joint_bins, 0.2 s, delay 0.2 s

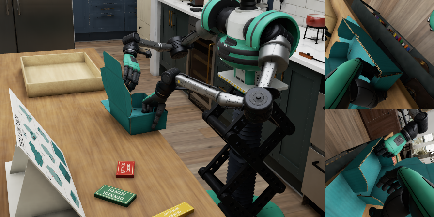R joints 33 43 -26 106 83 -70 -78, 500 -139 951, 46 14 -88, -18 98 6, 45, tips 15 17 124, 21 77 125, 4 78 125, -13 77 121, -27 81 109. L joints 43 41 -52 110 55 -73 -44, 462 104 874, 32 27 -91, -4 96 27, 6, tips 15 -34 125, 24 -56 125, 6 -54 125, -10 -44 57, -22 -42 51. Torso joints 294. Base. Camera 930 1478 1552, -32 -87 -39, -94 34 2

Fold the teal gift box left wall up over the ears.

125 126 127 125 126 134 121 95 128 131 128 128 126 128 128 129 128 128 128 128 128 127 128 128 128 128 128 128 128 128 0 128 128 128 128 128 128 128 128 128 128 128 128 128 128 128 128 128 128 128
